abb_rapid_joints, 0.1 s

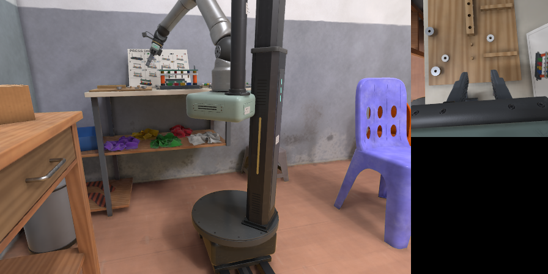R joints 33 36 17 80 20 55 104, 660 -149 949, 33 34 -88, 71 -70 0, 39. Torso joints 420. Base. Camera -402 906 876, 51 -82 -26, -85 -52 -1
MoveAbsJ [33.3,35.6,16.7,80.1,20.1,55.2,103.9], vmax, fine, tool0;
g_MoveTo 38.5;
Set_torso [420.4];
Set_base [0.0,0.0,0.0];

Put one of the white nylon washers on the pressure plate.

MoveAbsJ [27.4,41.3,14.7,71.9,17.7,56.0,108.8], vmax, fine, tool0;
